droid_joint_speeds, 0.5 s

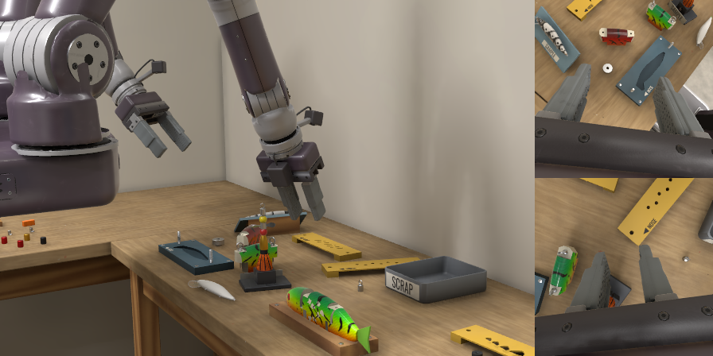R joints -26 29 44 80 -44 2 -144, 499 21 119, 38 16 -91, 54 -84 8, 35. L joints 53 27 31 99 55 55 26, 371 353 200, 41 -57 -71, -82 -58 -1, 71. Torso joints 858. Base. Camera -142 -1259 446, 40 90 -18, 91 -41 -3

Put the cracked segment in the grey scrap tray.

[0.83, -0.91, 1.21, -0.10, -1.02, -0.93, -0.60, 0.52, 0.00, 0.07, -0.09, 0.05, 0.01, -0.01, -0.01, 0.24, 0.001, 0.000, 0.000, 0.000]
